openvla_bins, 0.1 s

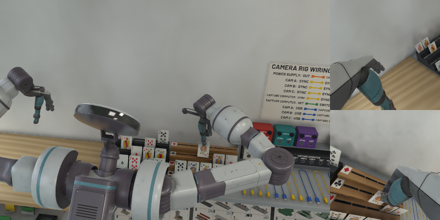R 204 162 1867, 0 97 26, 34 -24 91, 0, tips 21 48 153, 25 65 155, 9 54 87. L -593 19 1772, -4 90 44, -20 42 -89, 119, tips 21 14 152, 30 -130 154, 6 -130 154. Camera 1117, 4 -90 -44

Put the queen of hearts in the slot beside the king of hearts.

130 135 129 128 128 128 1 128 128 128 128 128 128 128 128 128 128 128 128 128 128 128 255 128 128 128 128 128 128 128 128 128
